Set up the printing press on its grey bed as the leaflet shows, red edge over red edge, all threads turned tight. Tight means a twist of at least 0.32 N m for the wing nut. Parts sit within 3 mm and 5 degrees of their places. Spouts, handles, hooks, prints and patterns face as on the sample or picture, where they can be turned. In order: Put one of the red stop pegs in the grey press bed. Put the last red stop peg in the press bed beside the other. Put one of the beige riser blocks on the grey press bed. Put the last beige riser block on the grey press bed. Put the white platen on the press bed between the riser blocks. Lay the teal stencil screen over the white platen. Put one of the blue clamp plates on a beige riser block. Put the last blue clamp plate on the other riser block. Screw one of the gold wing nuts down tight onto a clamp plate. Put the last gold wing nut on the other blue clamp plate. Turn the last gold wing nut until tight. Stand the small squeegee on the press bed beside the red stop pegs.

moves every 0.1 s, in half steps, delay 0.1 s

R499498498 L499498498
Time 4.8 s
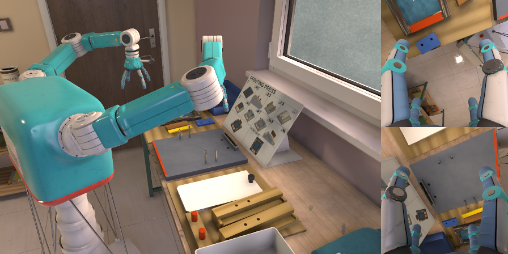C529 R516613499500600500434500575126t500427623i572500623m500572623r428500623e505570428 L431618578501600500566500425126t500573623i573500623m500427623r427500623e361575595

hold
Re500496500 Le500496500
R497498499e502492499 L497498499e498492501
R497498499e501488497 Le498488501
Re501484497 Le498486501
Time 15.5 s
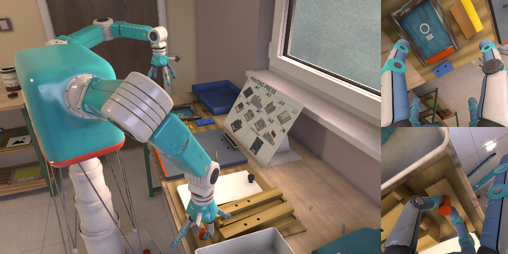C529 R501665393498600500446499584016t500486623i594500611m500515624r407500611e475552361 L461618587501600500554500416126t500573623i573500623m500427623r427500623e394561614

Rt500517490i495500504m500477485r504500503
R499500498i496500503r505500504
Ri497500502r505500503
Rr505500503
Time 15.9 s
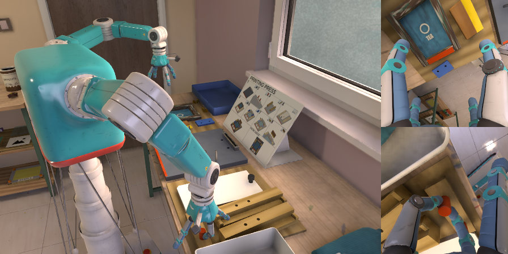C529 R501665393498600500446499584013t500487622i586500617m500514623r411500615e475552361 L461618587501600500554500416126t500573623i573500623m500427623r427500623e394561614

Rr504500503
Ri501500499r506500503
hold
R499490498r502500501
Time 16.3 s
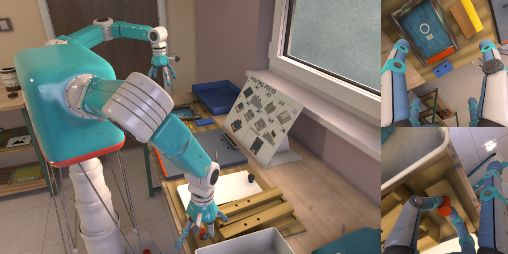C529 R501665393498600500446499584013t500487622i582500619m500514623r418500619e475552361 L461618587501600500554500416126t500573623i573500623m500427623r427500623e394561614

R499476498i503500498r504500502
R502454506
R504430516500502500500
R508432538
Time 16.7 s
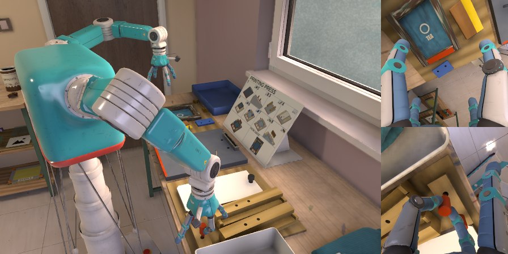C529 R502659394498600500447499585013t500487622i581500620m500514623r422500621e472550360 L461618587501600500554500416126t500573623i573500623m500427623r427500623e394561614

R516456567500504500500
R527480595500506500500r502500501
R533492616500508500500
R535496626500508500500
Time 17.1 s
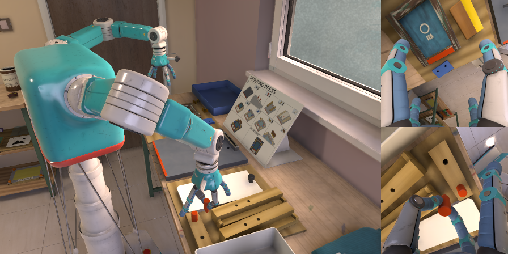C529 R507651410499600500450499586013t500487622i582500620m500514623r424500622e474550362 L461618587501600500554500416126t500573623i573500623m500427623r427500623e394561614

R536498628502508499500e599538570
R535498630502508499500
R535496630500508500500
R534498629500508500500
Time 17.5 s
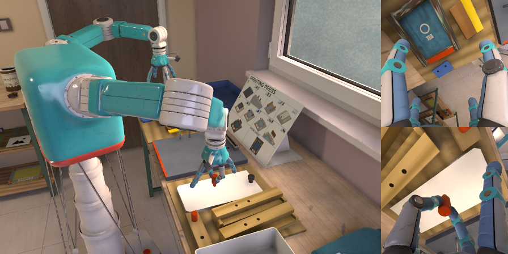C529 R514651438499600500455499589013t500487622i582500619m500514623r424500622e495558376 L461618587501600500554500416126t500573623i573500623m500427623r427500623e394561614

R535496630501508497500
R534496629502508499500
R532498629500508500500e546522615
R533498627500508500500e535520622
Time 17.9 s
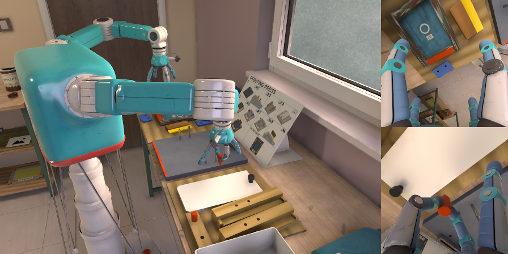C529 R522651467498600500461499592013t500487622i582500619m500514623r424500622e510566399 L461618587501600500554500416126t500573623i573500623m500427623r427500623e394561614

R534496629501508497500
R533498627501508497500
R531500621500508500500
R528512607500506500500
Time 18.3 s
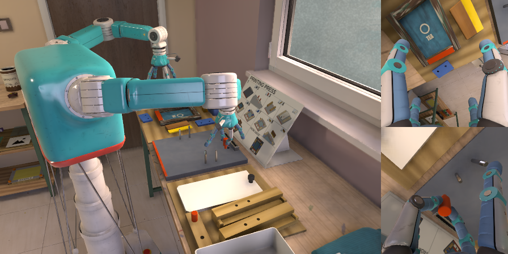C529 R530651495499600500467500594013t500487622i582500619m500514623r424500622e516571425 L461618587501600500554500416126t500573623i573500623m500427623r427500623e394561614

R522532582501504497500
R514540551501504497500
R508532525
R504518509
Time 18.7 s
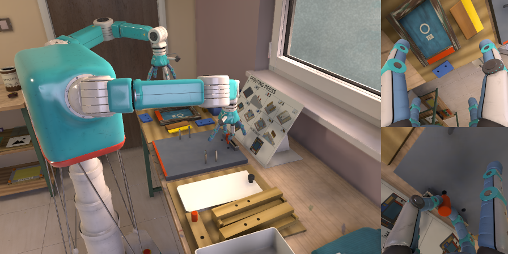C529 R534658511499600499470500595013t500487622i582500619m500514623r424500622e513579445 L461618587501600500554500416126t500573623i573500623m500427623r427500623e394561614

hold
hold
hold
hold
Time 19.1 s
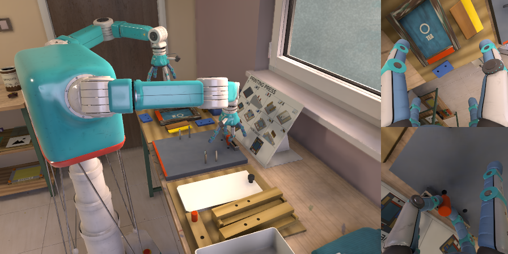C529 R534660511500600500470500595013t500487622i583500619m500514623r424500622e513581447 L461618587501600500554500416126t500573623i573500623m500427623r427500623e394561614

R500506500499500503500
R500512500
R497516499499500503500
R499516498498500501500
